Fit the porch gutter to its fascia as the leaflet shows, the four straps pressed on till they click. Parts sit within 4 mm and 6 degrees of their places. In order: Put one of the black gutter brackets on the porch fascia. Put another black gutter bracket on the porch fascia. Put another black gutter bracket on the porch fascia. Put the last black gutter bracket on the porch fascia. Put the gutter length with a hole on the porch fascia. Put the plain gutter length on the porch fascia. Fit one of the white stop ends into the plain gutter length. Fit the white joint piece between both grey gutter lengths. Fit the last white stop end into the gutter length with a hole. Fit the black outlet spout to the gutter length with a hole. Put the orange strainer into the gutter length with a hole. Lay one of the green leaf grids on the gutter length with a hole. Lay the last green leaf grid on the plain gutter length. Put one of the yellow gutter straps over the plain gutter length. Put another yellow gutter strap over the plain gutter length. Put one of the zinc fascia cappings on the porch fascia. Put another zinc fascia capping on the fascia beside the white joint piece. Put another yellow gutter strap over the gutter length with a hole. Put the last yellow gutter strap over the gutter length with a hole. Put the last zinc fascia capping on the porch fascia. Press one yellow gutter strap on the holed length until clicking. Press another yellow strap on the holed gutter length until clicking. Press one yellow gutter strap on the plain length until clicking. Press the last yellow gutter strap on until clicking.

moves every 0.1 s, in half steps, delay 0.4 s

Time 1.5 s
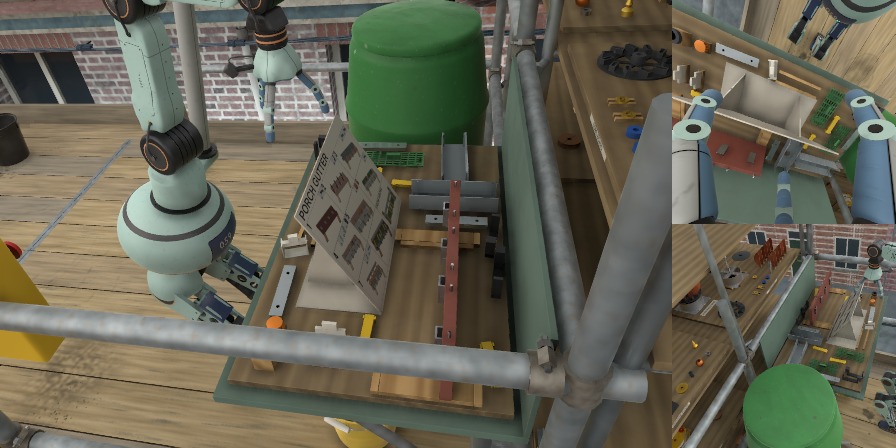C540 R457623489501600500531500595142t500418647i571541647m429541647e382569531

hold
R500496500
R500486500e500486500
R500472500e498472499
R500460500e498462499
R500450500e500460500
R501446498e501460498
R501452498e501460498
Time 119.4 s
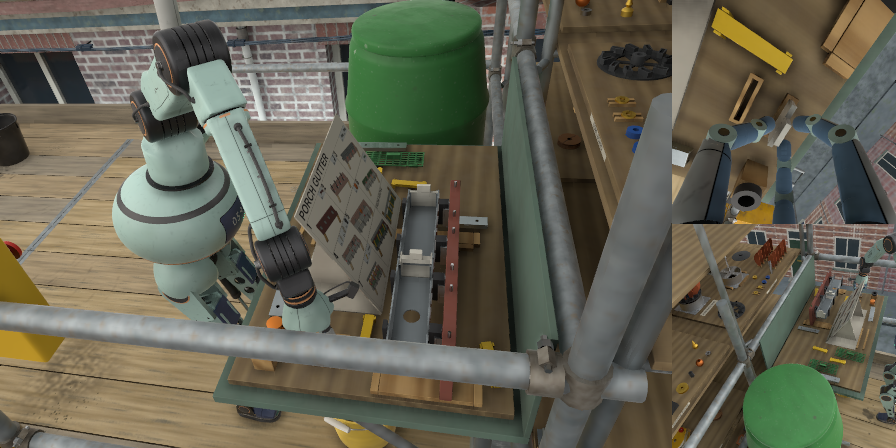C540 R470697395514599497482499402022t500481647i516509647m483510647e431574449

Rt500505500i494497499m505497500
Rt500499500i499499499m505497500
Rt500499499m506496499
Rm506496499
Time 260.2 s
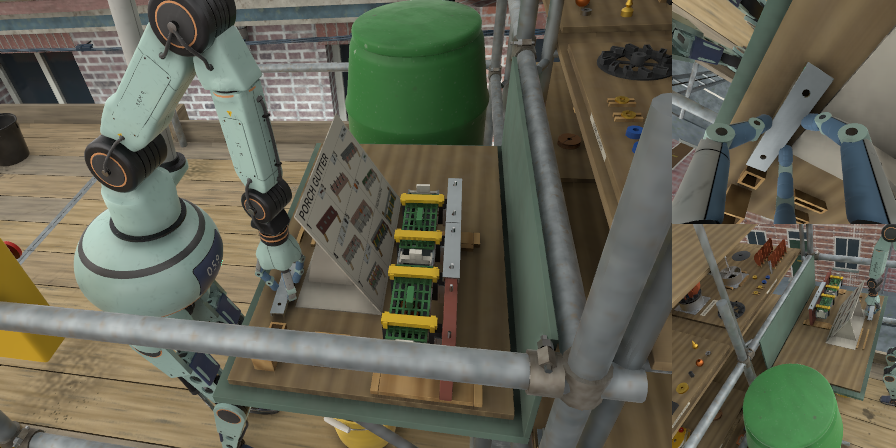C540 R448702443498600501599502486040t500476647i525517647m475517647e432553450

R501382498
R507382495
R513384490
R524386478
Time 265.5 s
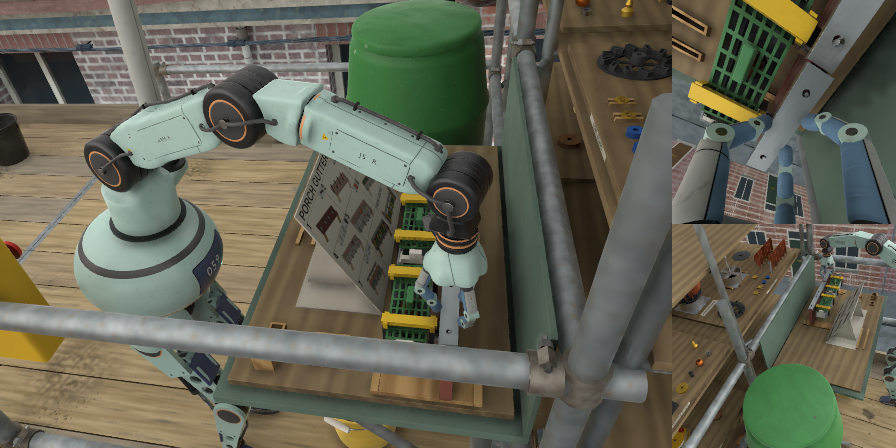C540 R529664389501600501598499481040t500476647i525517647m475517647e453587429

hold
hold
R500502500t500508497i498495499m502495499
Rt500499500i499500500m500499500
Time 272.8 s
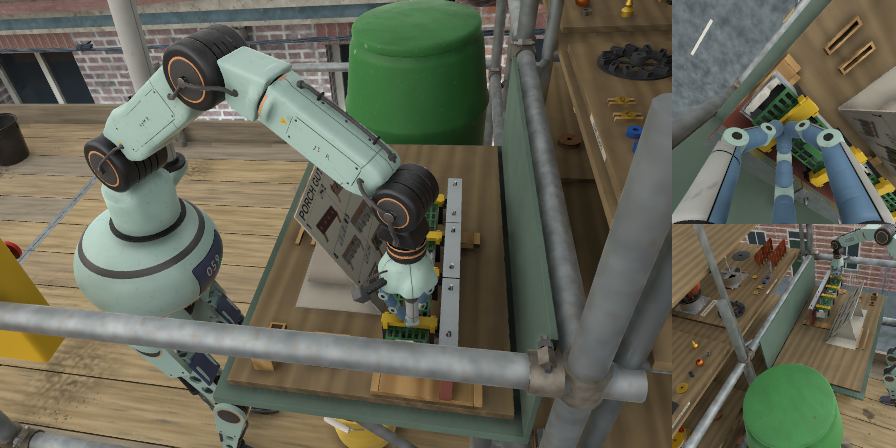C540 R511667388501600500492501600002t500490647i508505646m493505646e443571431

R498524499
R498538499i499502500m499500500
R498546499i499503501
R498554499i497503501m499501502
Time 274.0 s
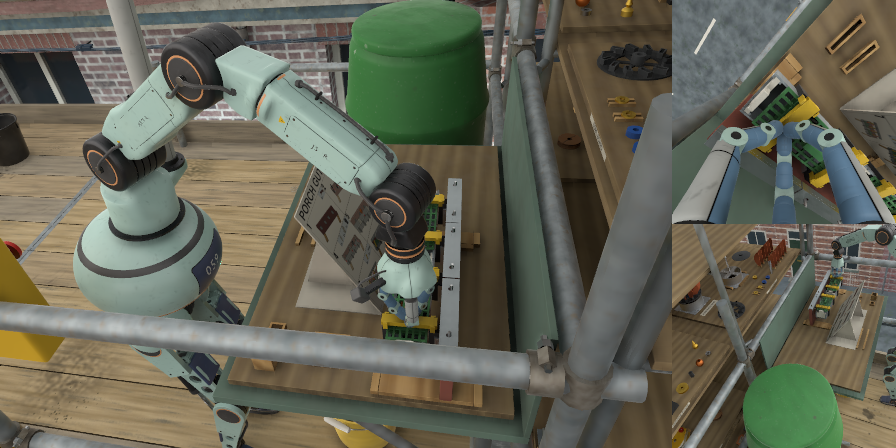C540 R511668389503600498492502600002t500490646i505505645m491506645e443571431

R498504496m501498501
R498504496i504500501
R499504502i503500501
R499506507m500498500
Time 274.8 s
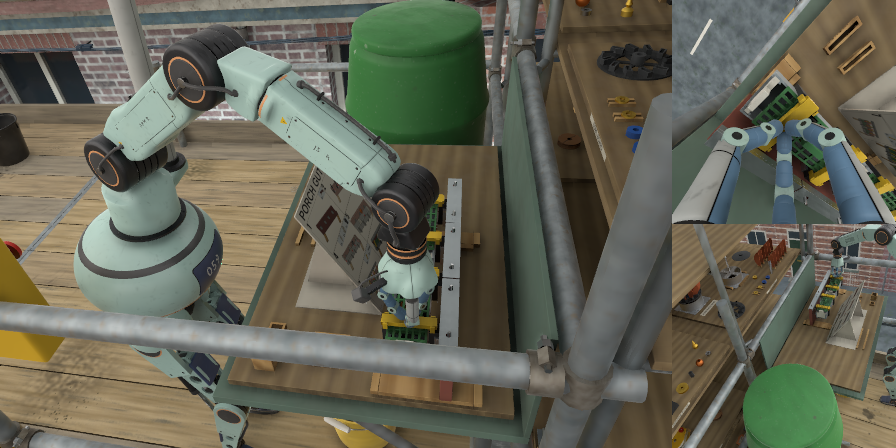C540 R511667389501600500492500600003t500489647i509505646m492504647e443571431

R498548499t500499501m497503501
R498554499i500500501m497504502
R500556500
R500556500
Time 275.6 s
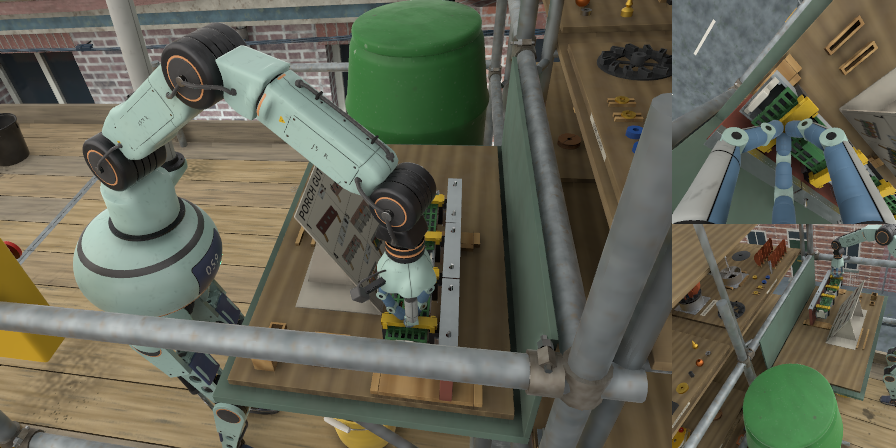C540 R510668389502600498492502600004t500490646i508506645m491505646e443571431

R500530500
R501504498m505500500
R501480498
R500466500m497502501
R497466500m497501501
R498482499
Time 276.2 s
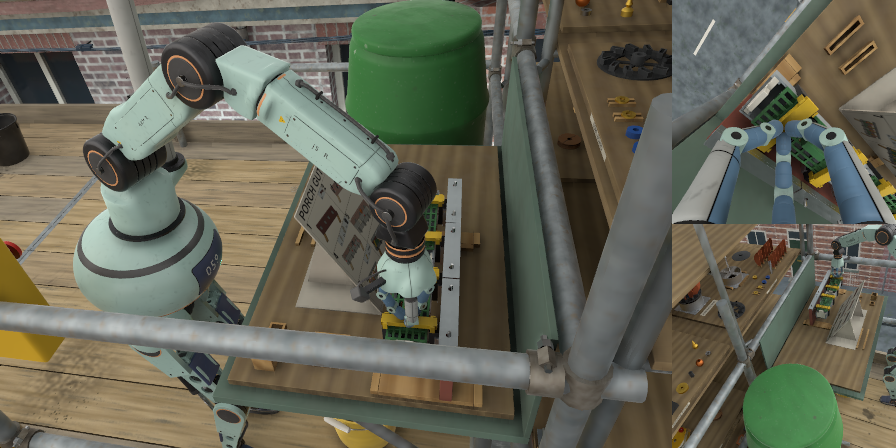C540 R510667389502600499492501600003t500490647i508505646m492504646e442571431

Rm499500500
R500502500
hold
hold
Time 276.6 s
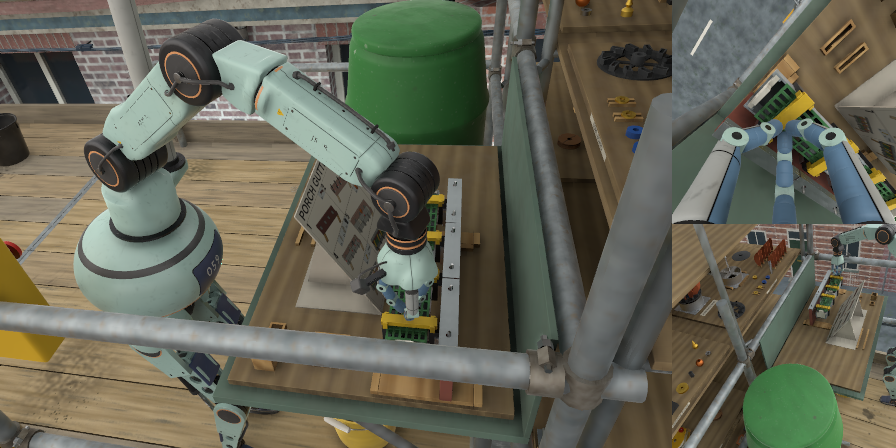C540 R510661389501600500492500600005t500489647i509506646m492505647e441569431

hold
hold
hold
hold
R500514503
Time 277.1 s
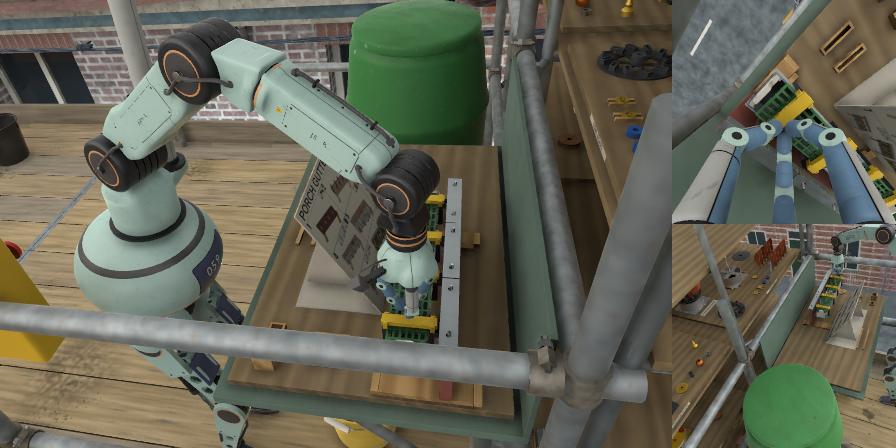C540 R510661389501600500492500600005t500489647i509506646m492505647e441569431

R500526503
R502532501
R502530501
R500522500
R500512497
R500510494m500499500
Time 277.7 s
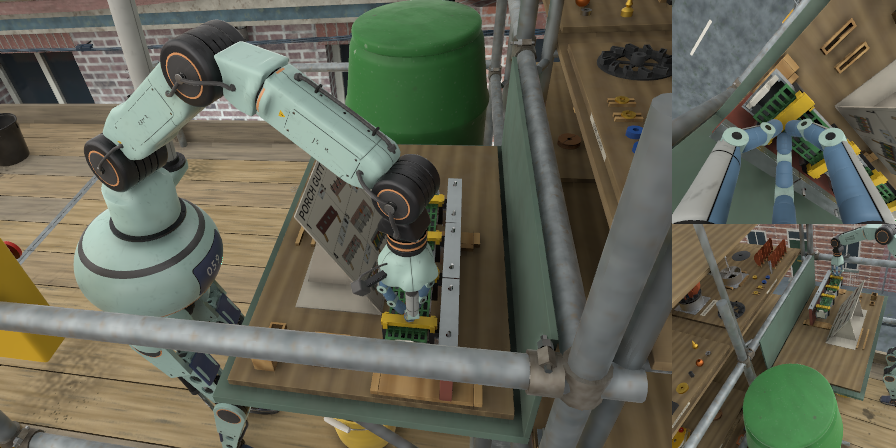C540 R511665389501600500492500600005t500489647i509506646m492505647e442570431

R498510493m499498500
R498510493t500499501m499497500
R495510493
R494510495t500498501
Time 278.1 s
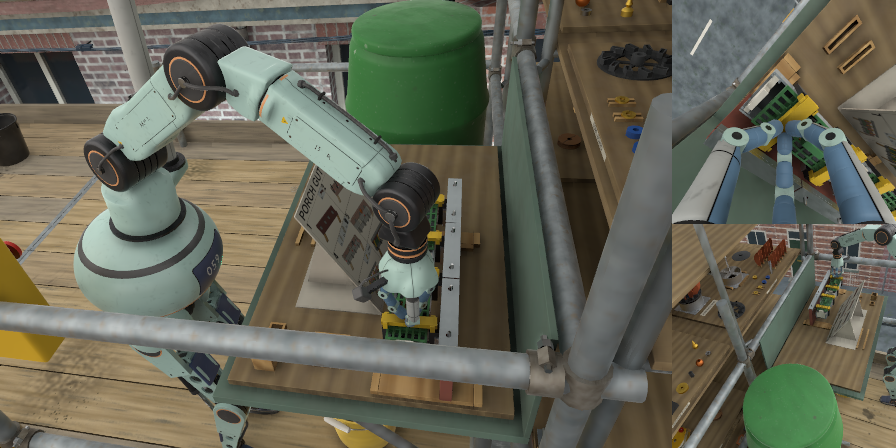C540 R511667389501600500492500600005t500490647i509506646m492506647e443571431

R494510498i501499501
R493510499
hold
R496510499
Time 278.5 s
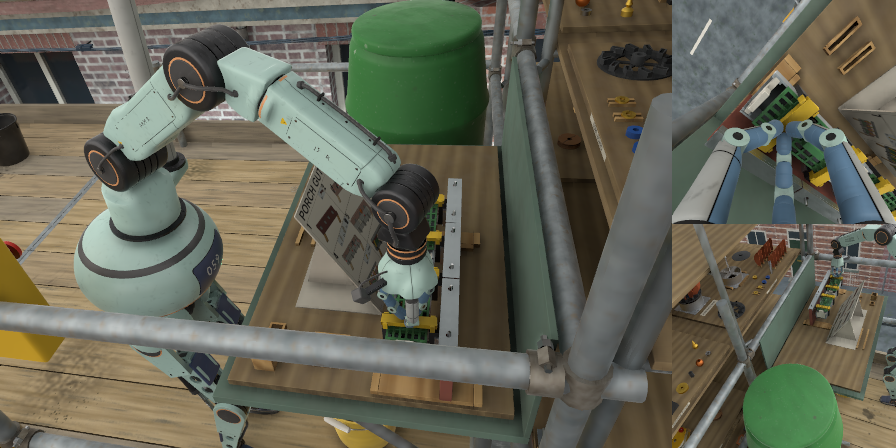C540 R510667388501600500492500600004t500490648i507506646m491504646e443571430

hold
hold
hold
hold
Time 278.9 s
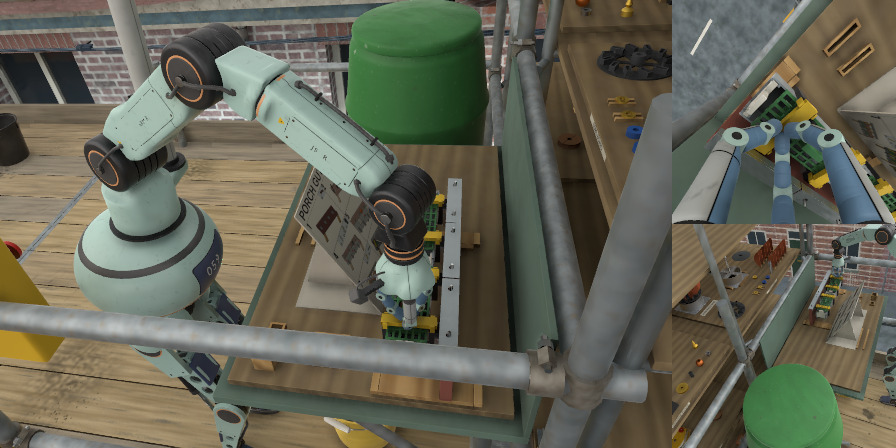C540 R510667388501600500492501600003t500488648i506505645m491502646e442570430

Rt500499501
hold
hold
R498502499i501500501
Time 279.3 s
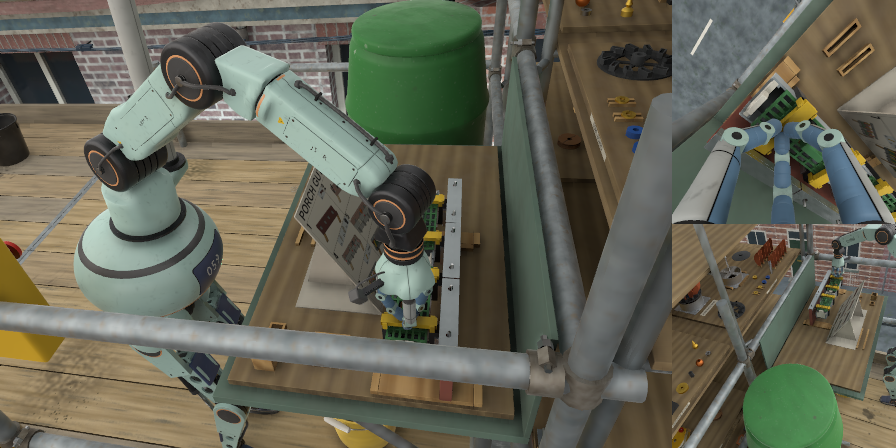C540 R509667388501600500492501600003t500488648i506505645m491502645e442570430

R500494500499502502500t500501499i499500500m501500500
R502488504496512502500t500498499i502501500m498501500
R505484509494522500500t500492499i508504500m493505500
R507486511492528501500t500481499i519510501m482512501
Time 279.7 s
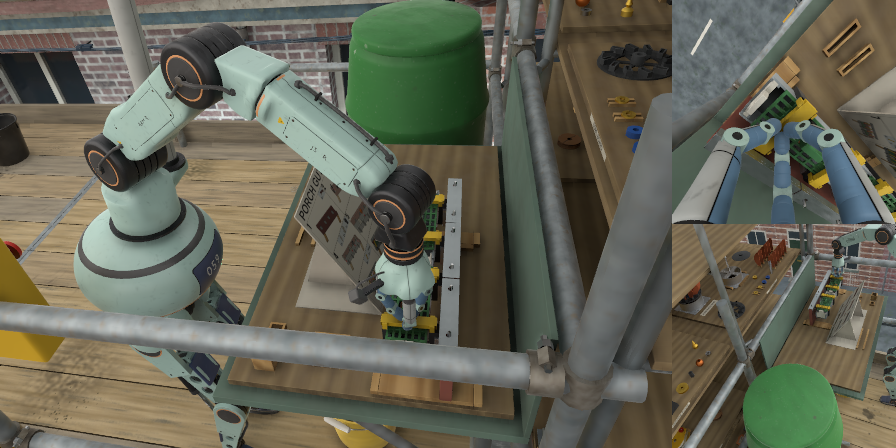C540 R509667388501600500492500600004t500487649i506505646m491502646e442570431

R508492512490530502500t500483499i518510501
R508496509493524502500m488509501
R503498505494514500500i507503500
R500500503497506500500m498502500
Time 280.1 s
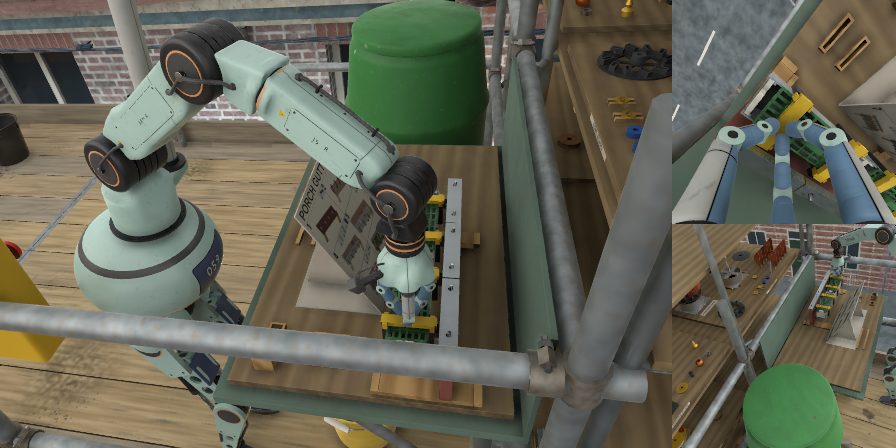C540 R510665389500600495506505600019t500480648i513508646m485507646e442569433

hold
hold
hold
R500512497504500498500
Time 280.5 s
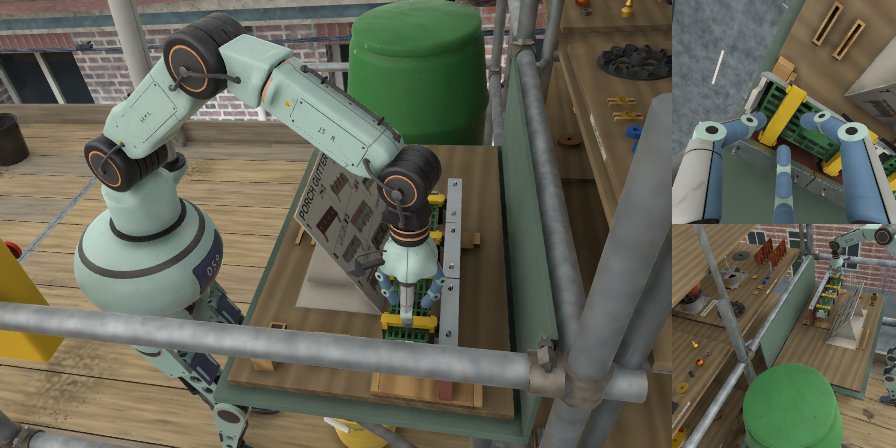C540 R511664391499600491518509598046t500468647i526515647m473515647e442568435

R500524497505498497500
R500530497
R501528498
R500518500
hold
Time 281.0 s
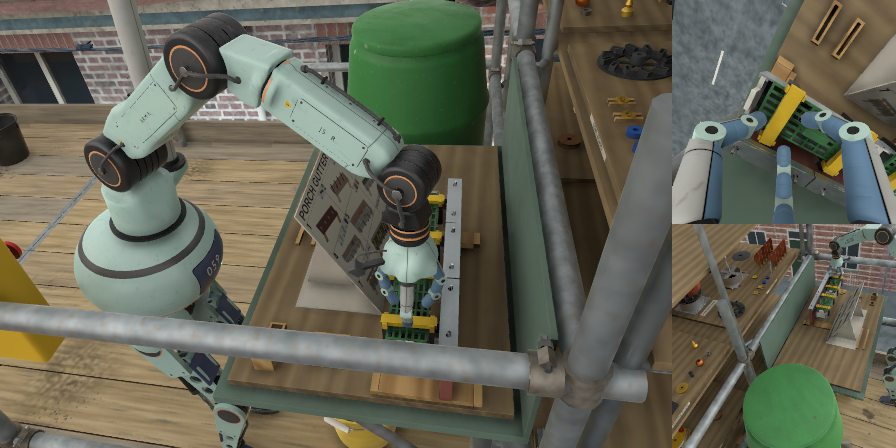C540 R511666391499600493518507598046t500468647i527515647m473515647e443569434

hold
hold
hold
hold
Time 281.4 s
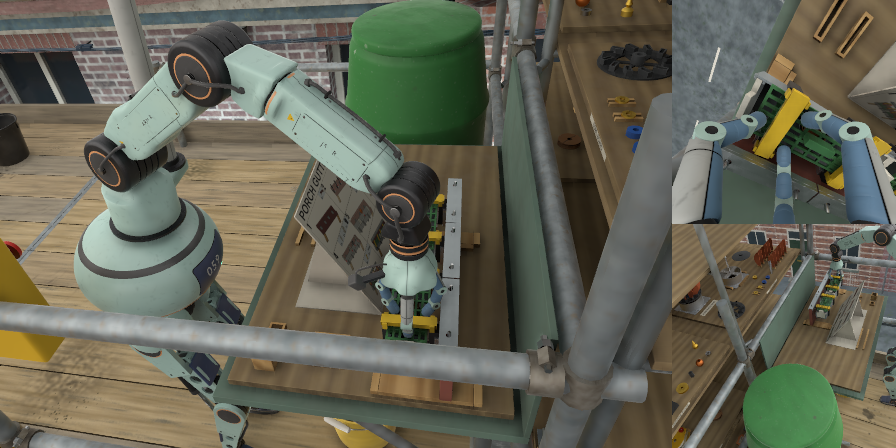C540 R511670390500600494518506598046t500468647i527515647m473515647e444571433

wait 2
Rt500503502i497499501m503498501
hold
Rt500503501m503498500
Rt500504501i496498500m505498499
Rt500504500i496497499m505497499
Rt500505500i496497499
Rt500506500i496497500m503498500
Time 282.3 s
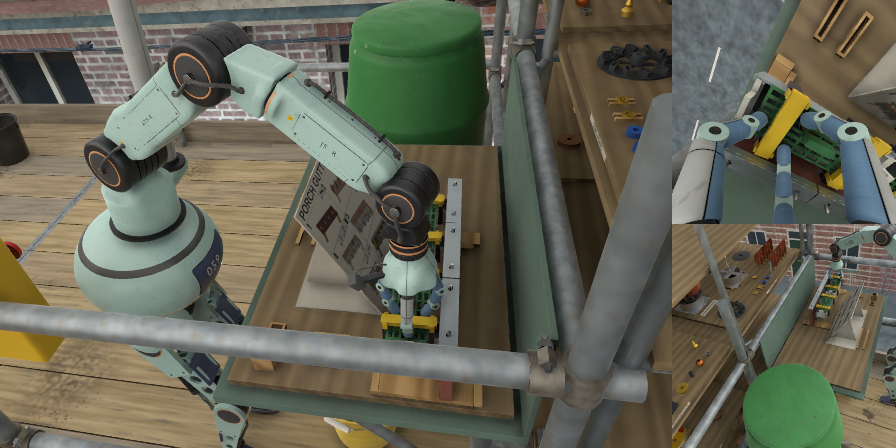C540 R511670390500600494518506598042t500471649i525515647m475514648e444571433

Rt500506500i497498500m502499500
Rt500506499
Rt500508498i497498499m502499499
R500500500t500510497i496497498m503498499
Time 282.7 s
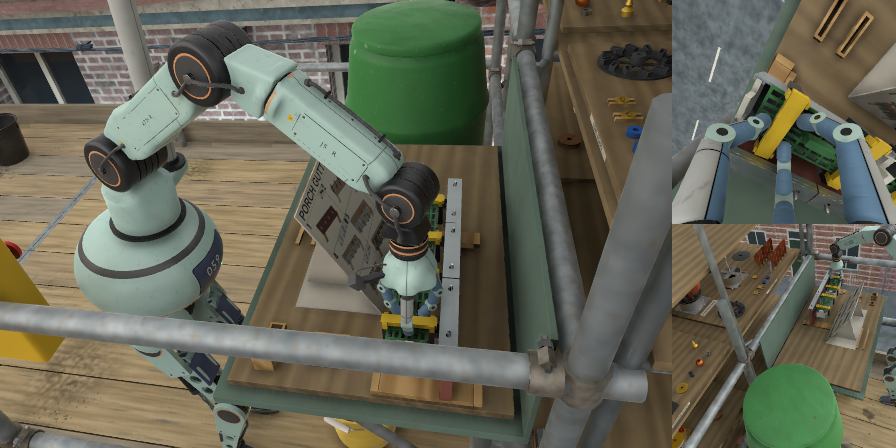C540 R511670390500600494518506598031t500476649i521512647m480511647e444571433

Rt500510496i495496497m504496498
Rt500511495i495494497m504494498
R500496497503500500500t500512495i496493498m504493498
R498494496504502501500i497492498m503492497
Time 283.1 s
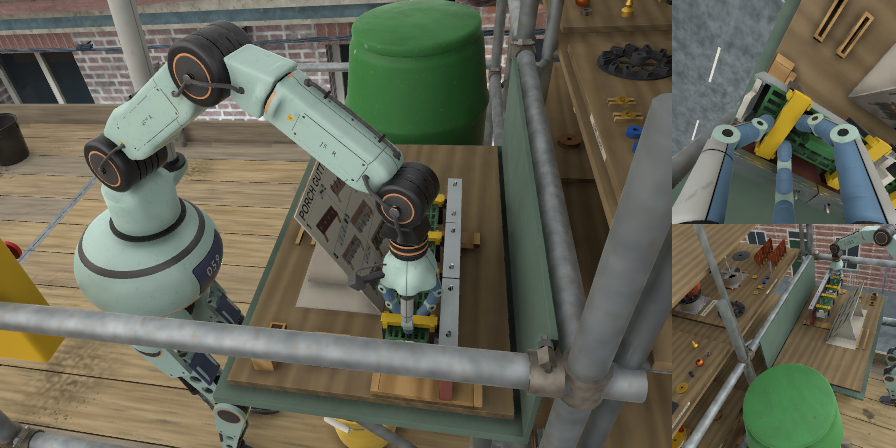C540 R511670390500600494518506598028t500479649i519512647m481512647e444571433

R495496493507502501500
R495500493509500502500
R497500495
hold
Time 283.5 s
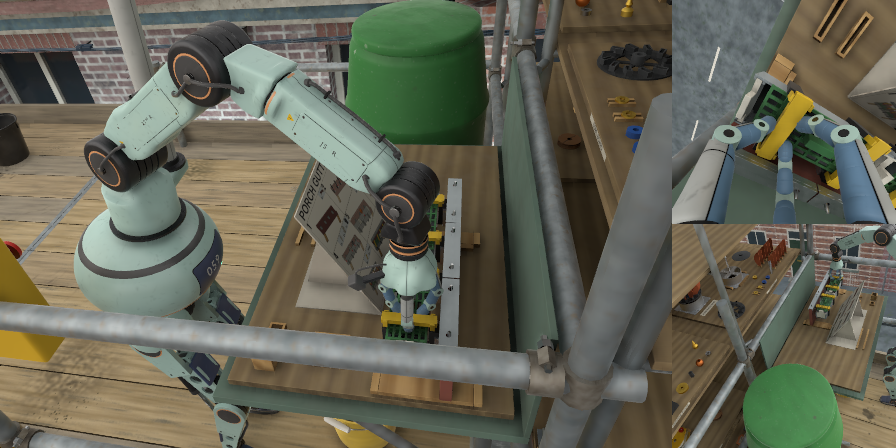C540 R511670390500600495518505598026t500481648i519513647m482512647e444571432

hold
hold
R498502499
R500504497
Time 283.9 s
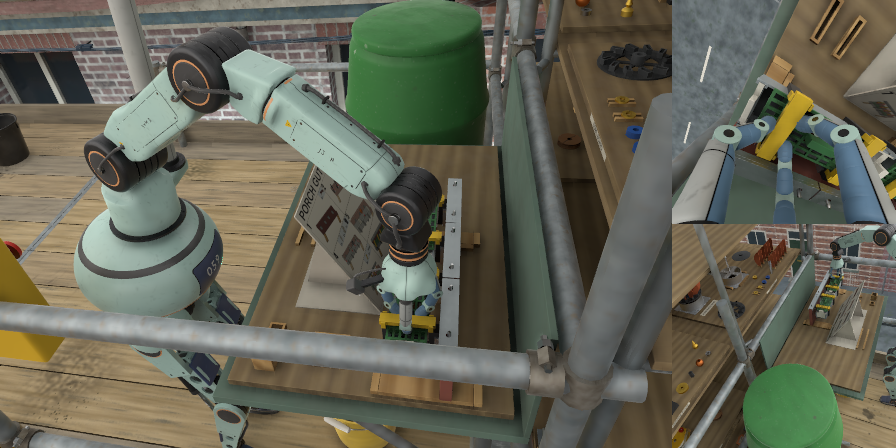C540 R510669389499600499518501598026t500481648i519512647m482512646e444572431

R500504497
R498504499
hold
R500502500
hold
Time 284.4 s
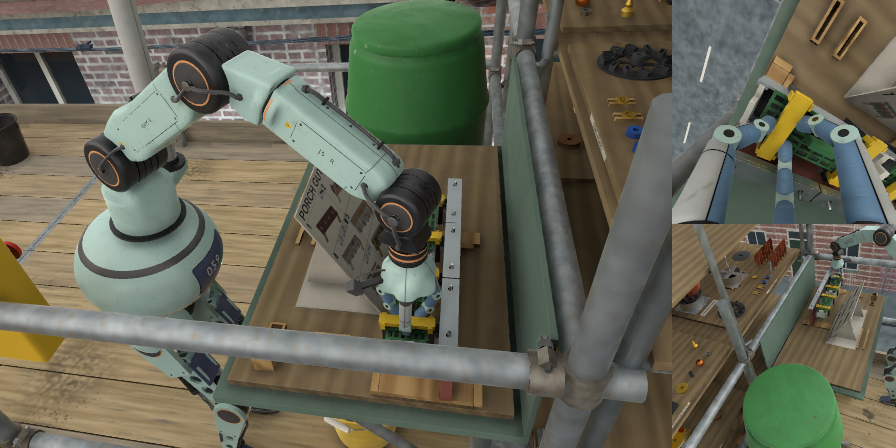C540 R510670389499600499518501598026t500481648i519512647m482512646e444572430

hold
Rt500509497i497495499m502495499
R500500500t500503499i499498500m501498500
R500498500t500499500i501501500m499501500
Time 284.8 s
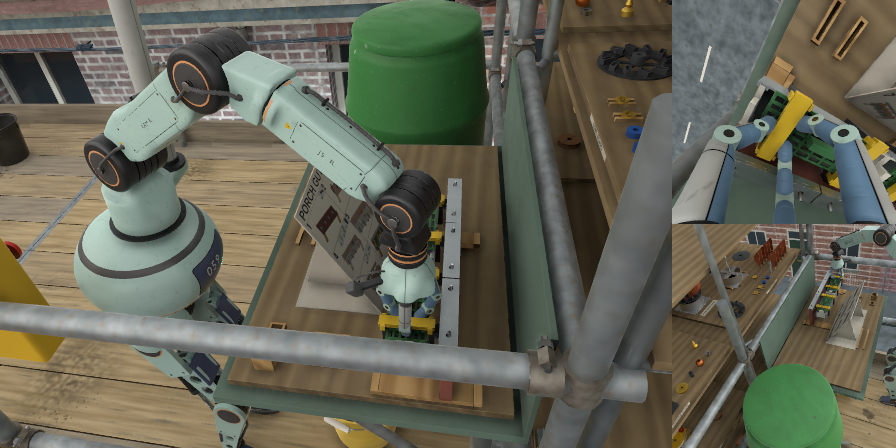C540 R510670389499600499518501598026t500481648i519512647m482512646e444572430

R500494500t500497500i503502500m497502500
R500488500t500495500i505502500m495502500
R500484500t500489498i509503500m490504500
R500482500t500492498i505501499m494502500
R500482500t500496498i501500499m499500500
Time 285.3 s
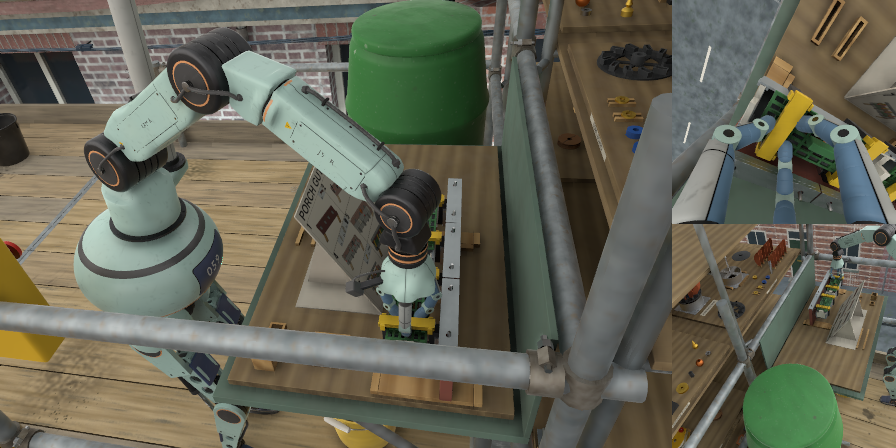C540 R510670389499600499518501598029t500479649i519513647m481513646e444572430

R500488500t500501499m502498500
Ri499499500
Ri499499500
Rt500501500
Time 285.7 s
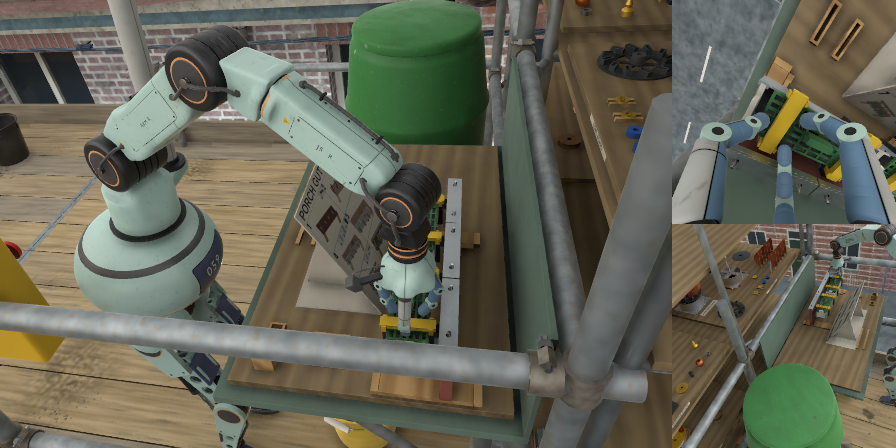C540 R510666389499600499518501598045t500470647i526515647m474516646e443571431

hold
Rt500502500i499499500m502499500
R501500498500496500500t500505500i496498500m504498500
R501500498500490500500
R500498497501480498500t500505500i496498500m504498500
R500496497501470498500t500505500i496498500m504498500
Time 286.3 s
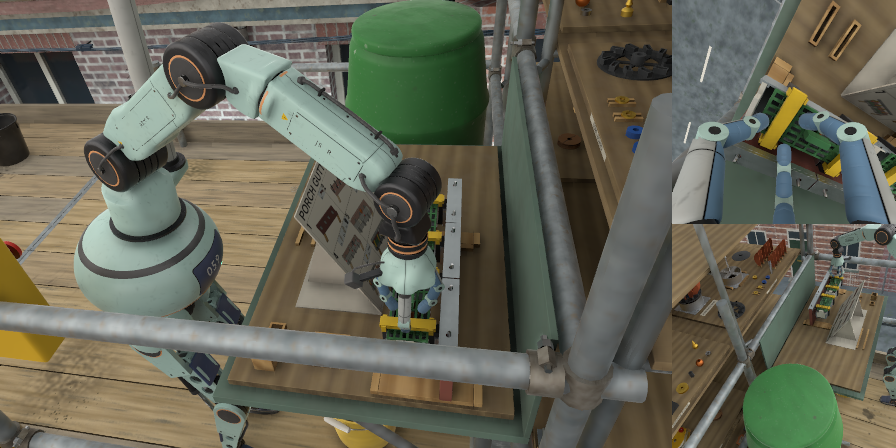C540 R510665389499600499518501598040t500472647i524514646m476514646e443570431

R500496497501470498500t500505500i496498500m504498500
R501496498501478498500t500505500i496498500m504497500
R501498498501488498500t500505500i496497500m504497500
Rt500505500i496497500m504497500
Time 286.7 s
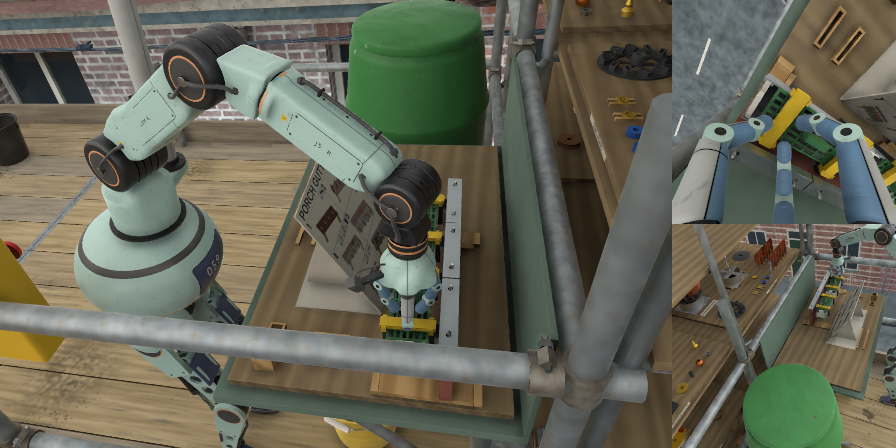C540 R510665388500600500504500600029t500478647i520512646m481512646e442570431

R500500500t500505500i496497500m504498500
Rt500505500i496498500m504498500
Rt500504500i496498500m504498500
hold
